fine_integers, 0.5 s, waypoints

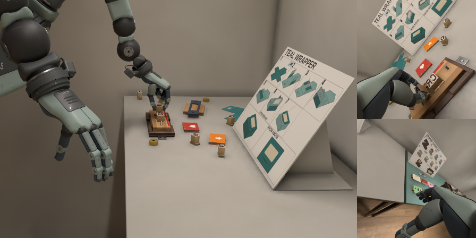R 483 -380 175, 0 0 -100, 94 -34 0, 81, tips 13 -10 103, 18 89 104, 3 90 105, -11 90 102. L 440 320 60, 0 0 -100, -95 -30 0, 7, tips 13 -27 104, 13 -54 105, 5 -38 53, -9 -36 47. Base. Camera 738 -972 461, -17 93 -31, 98 19 4
48318,-38014,17499,-25722,-17971,12,8060,1253,-1035,10329,1775,8899,10427,330,8963,10528,-1055,8991,10218,44048,31981,6034,-25324,18575,97,673,1273,-2663,10448,1268,-5374,10501,526,-3817,5289,-859,-3606,4680,0,0,0

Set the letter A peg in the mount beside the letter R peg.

48339,-38004,17508,-25609,-18079,-58,8060,1251,-1032,10330,1776,8896,10428,329,8961,10529,-1056,8987,10219,44228,31407,5699,-25407,18368,22,0,1397,-4224,9956,1493,-3882,10009,525,-3820,5282,-857,-3609,4672,-39,22,-1
